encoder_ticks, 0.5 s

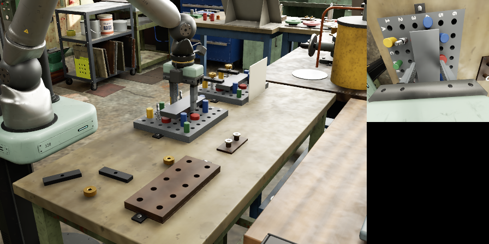R joints -2 27 36 110 -21 50 -41, 447 243 59, 0 0 -100, 100 0 0, 56. Torso joints 462. Base. Camera 1055 -666 483, -51 76 -40, 83 55 -2
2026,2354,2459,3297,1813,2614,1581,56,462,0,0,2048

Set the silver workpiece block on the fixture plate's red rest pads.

2018,2368,2452,3298,1803,2602,1588,46,463,0,0,2048
